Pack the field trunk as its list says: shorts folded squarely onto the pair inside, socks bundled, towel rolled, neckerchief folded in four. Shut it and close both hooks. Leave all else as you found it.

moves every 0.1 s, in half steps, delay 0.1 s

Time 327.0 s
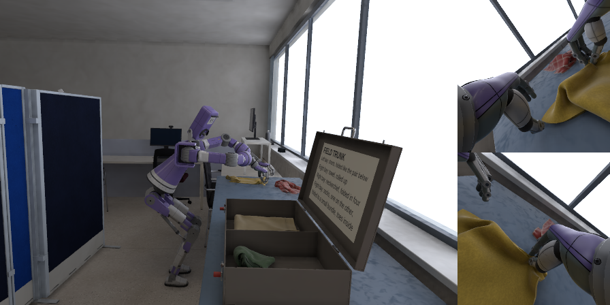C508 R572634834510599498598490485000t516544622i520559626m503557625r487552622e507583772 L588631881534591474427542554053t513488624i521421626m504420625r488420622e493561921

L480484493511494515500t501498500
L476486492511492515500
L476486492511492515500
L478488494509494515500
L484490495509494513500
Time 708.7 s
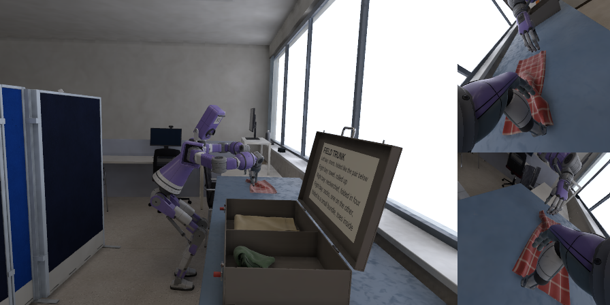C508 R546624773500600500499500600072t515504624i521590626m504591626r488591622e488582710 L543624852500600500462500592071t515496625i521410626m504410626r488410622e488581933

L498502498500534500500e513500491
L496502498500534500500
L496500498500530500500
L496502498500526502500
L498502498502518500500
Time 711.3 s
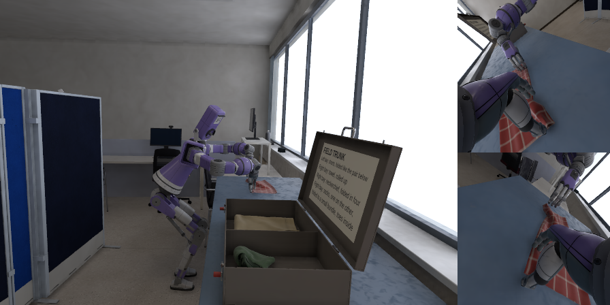C508 R543637775500600500505500600070t515504624i521589626m504589626r488590622e485587709 L542624851500600500498500600071t515496625i521410626m504410626r488410622e494582928

R500504502502500500500t500504500i500499500m500499499r500495500
R500504504t500509500i500497500m500498500r500495500
R500502504t500503500i500496500m500497500r500498500
R500502504t500505500i500498500m500498500r500497500
R500502506500500500500t500508500i500495500m500496500r500496500
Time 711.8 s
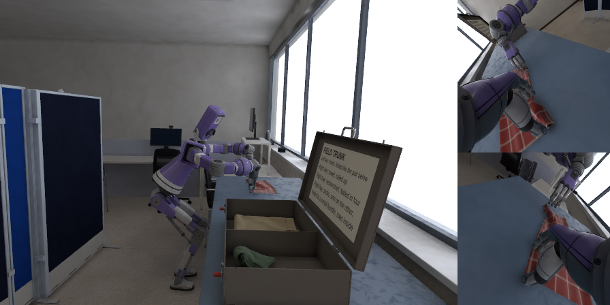C508 R543637776500600501505499600061t515510624i521585626m504586625r488585622e485588709 L541624851500600500498500600071t515496625i521410626m504410626r488410622e494582928

R500502506t500509500r500496500
R500502506t501513499i500493500m500495500r500497500
R500502506502500500500t501512499i500493500m500495500r500496500
Rt501511498i500493499m500494499r500495500
R502502504t500509499i500493499m500493500r500494500
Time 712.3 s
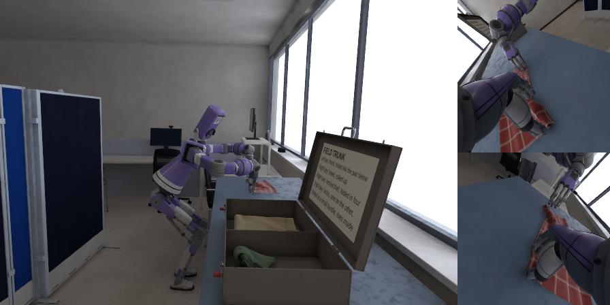C508 R543637777500600502505498600041t516523624i521577626m504580625r488579622e486588709 L542624851500600500498500600071t515496625i521410626m504410626r488410622e494582928

R502502506i500494499m500494500r500494500
Rt500504500m500495500r500495500
R500502504i500497500m500496500r500495500
R500502504502500500500i500498500m500497500r500495500
R500502506t500499500
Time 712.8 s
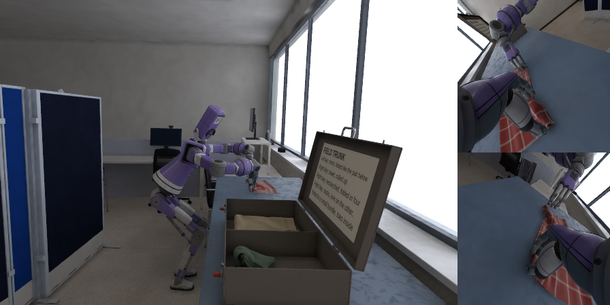C508 R543638778500600502505498600026t516530623i521570625m504572624r488570622e486588710 L541624851500600500498500600071t515496625i521410626m504410626r488410622e494582928

Rt500501500i500498500m500498500r500497500
R500502506502500500500t500506499i500496500m500497500
hold
R500502504m500497500r500498500
Rt500500501r500497500
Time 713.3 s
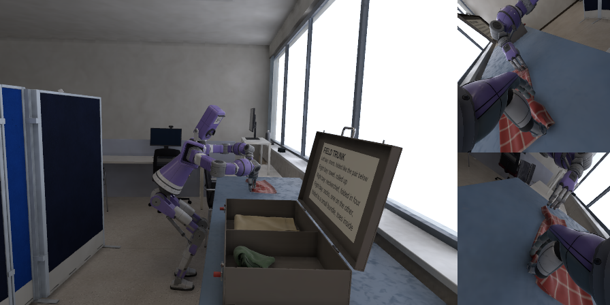C508 R543638780500600504505496600017t516535622i521566625m504568624r488567622e487589710 L542624851500600500498500600071t515496625i521410626m504410626r488410622e494582928

Rt500498501r500497500
Rt499496501i500501500
Rm500500501r500498500
Ri500501501
Rt500496502
Rt500496501i500501500
hold
Rt500497501i500499500m500499500r500499500
Rt500499501
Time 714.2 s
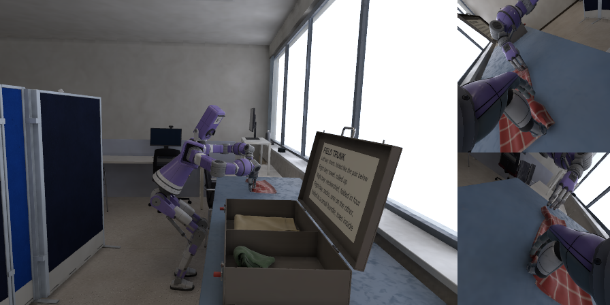C508 R543637780500600504505496600019t516532623i521567625m504566625r488562622e487589710 L541624851500600500498500600071t515496625i521410626m504410626r488410622e494582928

R504502498498500500500t500503500i500496500m500498500e504492502
R506502498496500500500t500508498i500494499m500497499
R508502501t500511497i500493498m500496499r500499500
R508502503i500494498m500496499r500498500
R506500502t501506498
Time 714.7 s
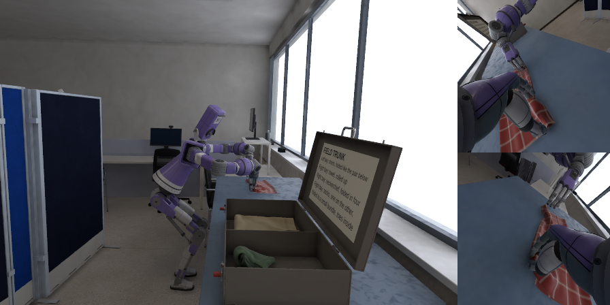C508 R544638780500600502505498600005t516541622i521560624m504562624r488561622e488587711 L542624851500600500498500600071t515496625i521410626m504410626r488410622e493582928

R504500502m500498500r500498500
Rt500503499i499498500
hold
Ri500497500m500498500r500499500
Rt500504499
Ri500497499m500498500r500498500
R500500500i500497499m500498500
Rt500505499
Ri500496499
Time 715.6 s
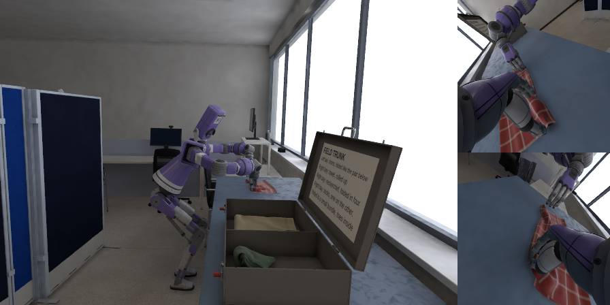C508 R545637780500600502505498600000t516543622i521558624m504559624r488557622e488588711 L542624851500600500498500600071t515496625i521410626m504410626r488410622e493582928

R500498500m500497499r500499500
R500490498t500506498i499495499
R500480496r500498500
R502470494
R505464492m500497499
R507464492i500495498
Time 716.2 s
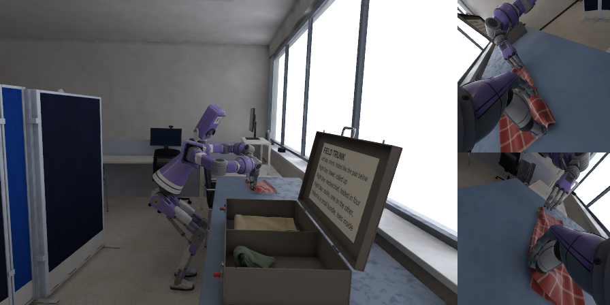C508 R545633779500600502505498600000t516543622i520557624m504559624r488555622e488586711 L542624851500600500498500600071t515496625i521410626m504410626r488410622e493582928

R506464494m500497499
R506468494t501507497
R504474494
R502486496
hold
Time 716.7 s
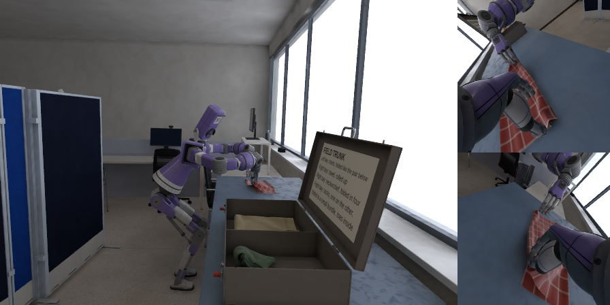C508 R547624778500600502505498600000t516543622i521557624m504558624r488555622e489584711 L542624851500600500498500600071t515496625i521410626m504410626r488410622e493582928

Rt501507498
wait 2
Rr500499500
Rm501497499 Lt500499500i500501500r500501500
L496510500500498500500t500497500m500501500
L492522501500494500500t500499500
L490528503500490500500t500497500i500501500m500502500
L488528501500490500500t500501500i500500499m500500499
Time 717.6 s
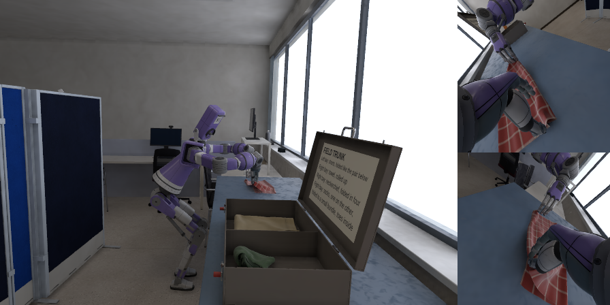C508 R547624778500600502505498600000t516543622i521557624m505558625r488554622e489584711 L541626851500600500497500600069t515495625i521411626m504411626r488410622e493583929

L490528501500490498500m500499500
L490528501500490500500i500499500m500499500
L492522501500494500500
L496520500
L500518500
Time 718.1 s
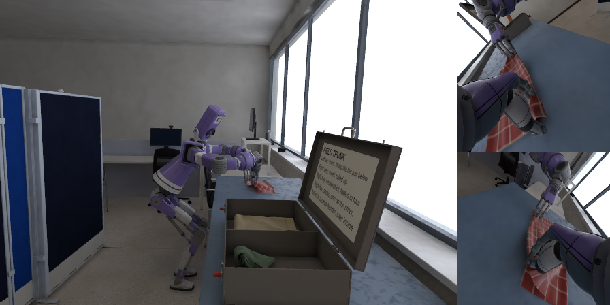C508 R547624778500600502505498600000t516543622i521557624m505558625r488554622e489584711 L538633852500600500488500599070t515495625i521410625m504411625r488410622e489585931

L500518500r500501500
L500514500t501496500i500503500m500501500r500505500
L500510500498500500500t500499500i500501500m500502500r500501500
L500506498t500498500i500501500m500501500r500504500
L502504496t500494500i500504500m500503500r500504500
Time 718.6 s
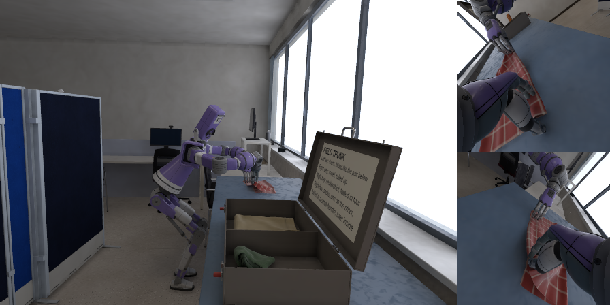C508 R547624778500600502505498600000t516543622i521557624m505558625r488554622e489584711 L538637852500600499488501599066t515493625i521412625m504411625r488413622e489587931

Lt500497500m500504500r500502500
L500504496t500496500i500502500m500501500r500503500
L500504494500500500500t500491500i500505500m500503500r500503500
L500504494t501490499m500503500
L500504494t501486499i500507500m500504500r500503500
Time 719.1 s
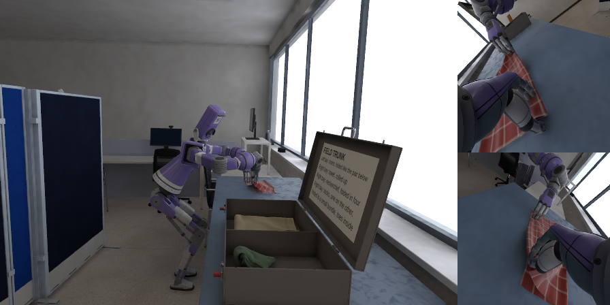C508 R547624778500600502505498600000t516543622i521557624m505558625r488554622e489584711 L538637851500600499488501599060t515491625i521416625m504415625r488418622e490587931

L500504496i500506500m500505500r500504500
L500504496498500500500t500489499i500509499m500506500r500506500
L500504496t500490499i500510499m500507500r500507500
L500504496t500491499i500509499m500507500r500506500
L500504496t500493499i500506500m500506500r500506500e504494498
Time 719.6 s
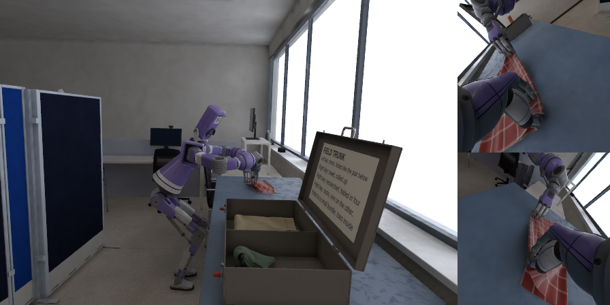C508 R547624778500600502505498600000t516543622i521557624m505558625r488554622e489584711 L538637849501600498488502599035t516475623i521427625m504423625r488425622e490588930

L500502496t500498500m500505500r500506500
Ri500494498 L500502498500500500500i500503500r500505500
L500504496t500503501i500501500r500502500
L500504496498500500500t499505501i500499500r500499500
L500502496t499506502i500498501m500500501r500497500
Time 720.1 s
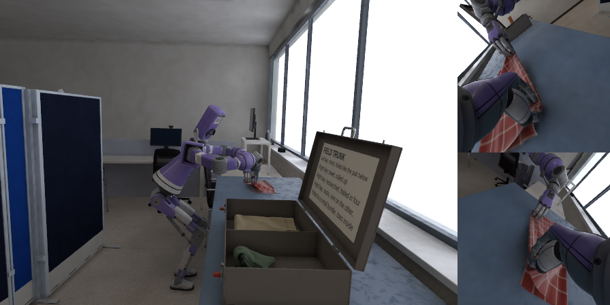C508 R547624778500600502505498600000t516543622i521557624m505558625r488554622e489584711 L539637848501600497488503599023t516470623i521433625m504430625r488433622e491587930

L502504496t499506501
Lt500506501
Lt499506501
Lt499506501
Lt499506501
Lt499502501i500503500m500503500r500503500
L500504502502500500500t499498499i500503499m500502499r500507500
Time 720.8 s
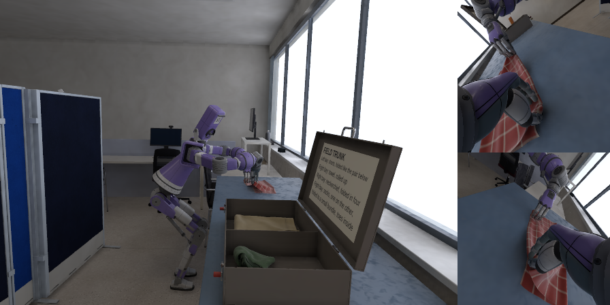C508 R547624778500600502505498600000t516543622i521557624m505558625r488554622e489584711 L539637847501600497488503599028t516474624i521431626m504430625r488430622e491587929

L502504502504500502500t500492498i500506499m500503499
L504502498t500486497i500508498m500504499r500505500
L504502498502500500500
L502502498
L502500498t501496499i500504500m500503500r500502500
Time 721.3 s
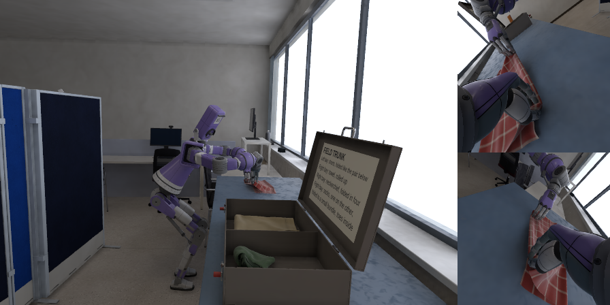C508 R547624778500600502505498600000t516543622i521557624m505558625r488554622e489584711 L539637847500600499488501599010t516462622i521439624m504435624r488437622e492587928

Lt501497499i500503500m500503500r500503500
Lt500497499i500504499m500503499
L500502498t500496499m500503499r500503500
Li500503499
L500500498m500502500
